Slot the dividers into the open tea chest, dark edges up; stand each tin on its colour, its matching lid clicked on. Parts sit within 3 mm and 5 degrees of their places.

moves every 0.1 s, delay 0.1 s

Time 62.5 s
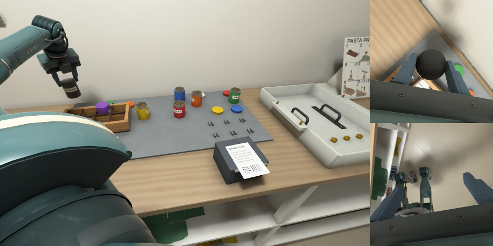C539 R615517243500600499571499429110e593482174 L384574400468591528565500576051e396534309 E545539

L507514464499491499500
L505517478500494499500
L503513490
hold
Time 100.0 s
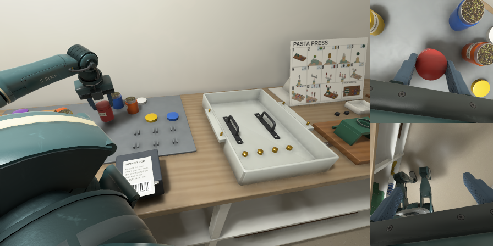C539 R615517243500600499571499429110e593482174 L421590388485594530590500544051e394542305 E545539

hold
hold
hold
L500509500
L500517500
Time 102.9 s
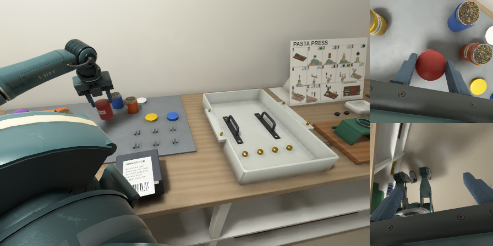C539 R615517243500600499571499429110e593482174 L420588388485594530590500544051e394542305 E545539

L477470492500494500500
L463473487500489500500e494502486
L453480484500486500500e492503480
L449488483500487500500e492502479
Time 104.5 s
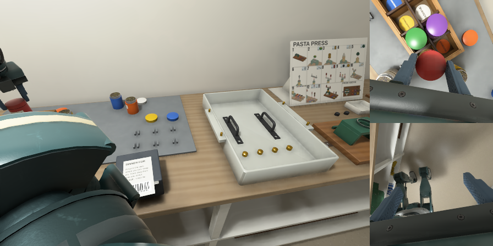C539 R615517243500600499571499429110e593482174 L360575368472594519555500583051e387543285 E545539

L500509501
L500518502
L500521501
L501518501
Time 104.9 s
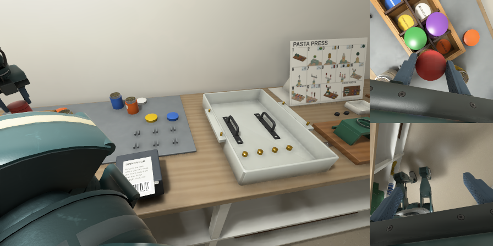C539 R615517243500600499571499429110e593482174 L360580368472594519555500583051e387544285 E545539

L501515500e500507499
L500515500e500507500
L500519500e500507499
L500523500e500506498
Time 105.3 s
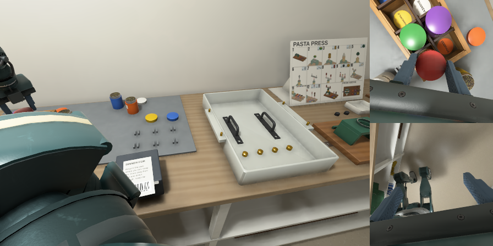C539 R615517243500600499571499429110e593482174 L360587368472594519555500583051e387546284 E545539

L500521500e500506500
L500515500e500504500
L501508500e500502500
Le500502500
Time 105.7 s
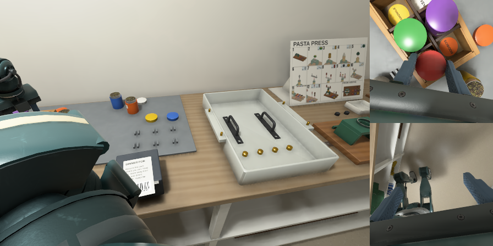C539 R615517243500600499571499429110e593482174 L360594368472594519555500583051e387548284 E545539

L500502500499500500500
hold
hold
L500502500500500500510
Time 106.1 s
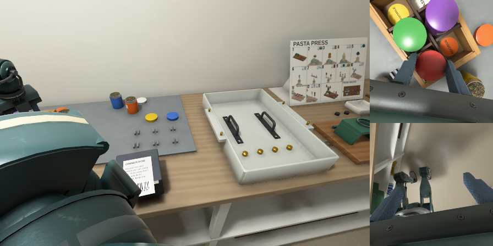C539 R615517243500600499571499429110e593482174 L360594368471594519555501583051e387548284 E545539

hold
L500501500
hold
L500498500
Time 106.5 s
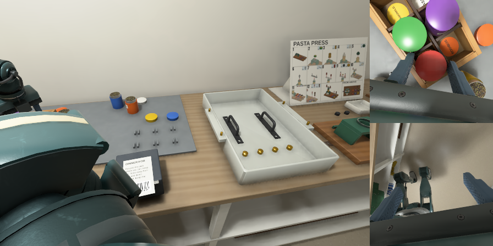C539 R615517243500600499571499429110e593482174 L360595368471594519556501583061e387548284 E545539

L500489500
L501481501500501500505
L506483504500504500500
L513491509499508499500
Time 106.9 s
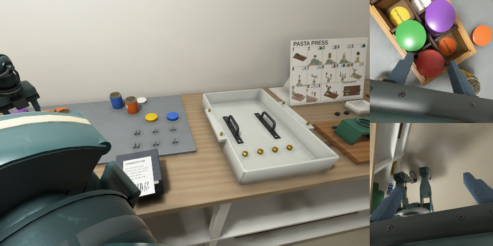C539 R615517243500600499571499429110e593482174 L362589370472594520559501581066e387546284 E545539

L526497519499511499500e503502514
L538499527499511499500e505502522
L546499533499510500500e507500527
L547500533499509500500
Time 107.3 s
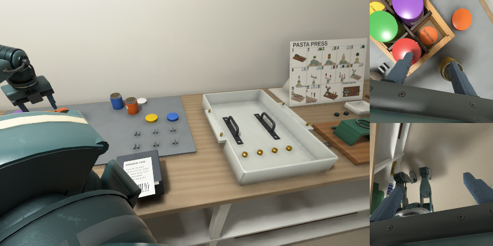C539 R615518243500600499571499429110e593482174 L378589381476595522570501571066e389547292 E545539

L547500533500509499500
L547500533500510499500e512497533
L548500534499511499500
L548499534499512499500
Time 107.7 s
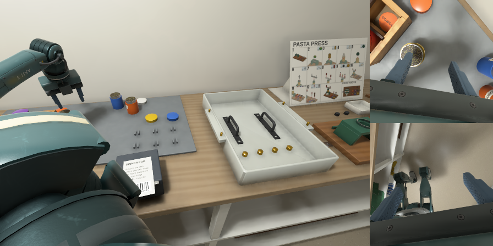C539 R615517243500600499571499429110e593482174 L395588393480595524579501562066e394544306 E545539

L548499534499513499500
L547500533500513499500
L548500533500512499500
L548500533499512499500
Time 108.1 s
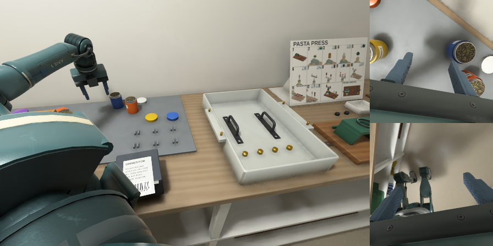C539 R615517243500600499571499429110e593482174 L417588409486596526589501545066e403542320 E545539

L548500533499512500500
L547500533500511500500
L547501533500510499500
L546503532500510499500e542495529
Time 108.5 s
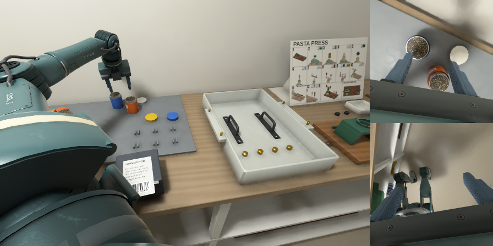C539 R615517243500600499571499429110e593482174 L435589421490596526595501532066e418540334 E545539

L538506526500510499500e537496523
L526508518500509500500e527498515
L513506509500506500500
hold
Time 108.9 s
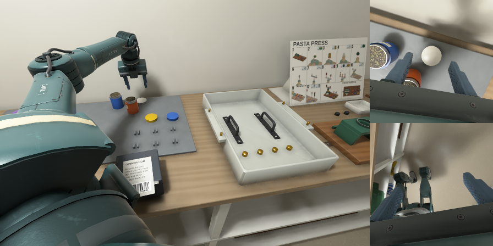C539 R615517243500600499571499429110e593482174 L447592429494596526598500520066e430539342 E545539

hold
hold
L499512500
L499525500
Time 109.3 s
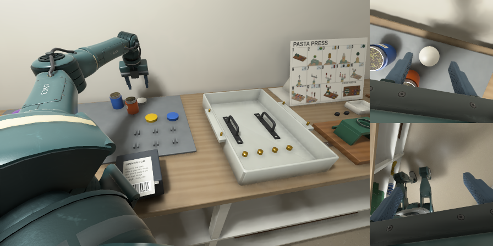C539 R615517243500600499571499429110e593482174 L447593429494596527598500520066e430540342 E545539

L499535501
L500538501
L500533500
L500523500
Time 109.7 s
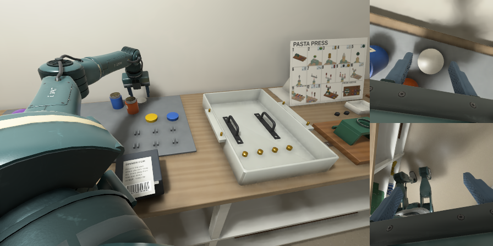C539 R615517243500600499571499429110e593482174 L446609429494596526598500520066e431544342 E545539

L500511500
hold
hold
L500499500501500500474
